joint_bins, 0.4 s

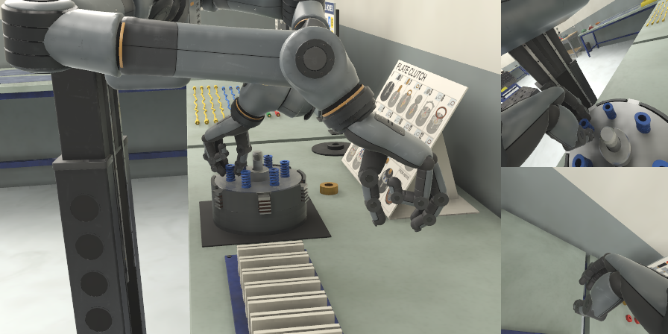R joints -44 78 32 110 74 -48 15, 429 -592 201, -1 1 -100, 98 -18 -1, 29, tips 17 24 124, 26 70 125, 6 70 125, -13 40 67. L joints 87 1 -100 84 -60 86 68, 192 -96 117, 4 17 -98, 89 -46 -4, 13, tips 18 -31 123, 25 -61 125, 6 -61 124, -14 -43 56. Torso joints 732. Base. Camera 273 -1323 493, -3 96 -29, 100 2 -4

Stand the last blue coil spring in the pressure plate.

128 128 128 128 128 128 128 77 128 128 128 128 128 128 128 128 128 128 128 128 128 128 128 128 128 128 128 78 128 135 128 129 121 128 128 121 128 128 130 133 128 128 128 128
